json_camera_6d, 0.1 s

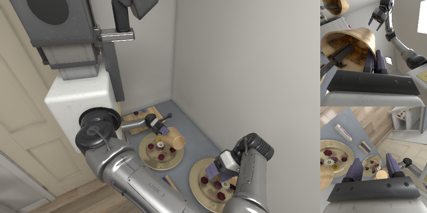R 208 253 571, -56 69 45, -81 -38 -44, 60. L 36 144 849, 52 30 -80, -54 -61 -58, 6. Base. Camera 975, 0 -75 -66
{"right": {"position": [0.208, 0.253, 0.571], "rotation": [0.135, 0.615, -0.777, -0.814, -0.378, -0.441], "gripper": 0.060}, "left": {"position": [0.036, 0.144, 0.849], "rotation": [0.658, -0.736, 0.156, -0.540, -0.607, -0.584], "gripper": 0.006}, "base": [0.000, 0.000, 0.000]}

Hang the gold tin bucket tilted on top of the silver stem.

{"right": {"position": [0.208, 0.253, 0.571], "rotation": [0.135, 0.615, -0.777, -0.814, -0.378, -0.441], "gripper": 0.060}, "left": {"position": [0.034, 0.145, 0.853], "rotation": [0.658, -0.737, 0.156, -0.541, -0.606, -0.583], "gripper": 0.000}, "base": [0.000, 0.000, 0.000]}
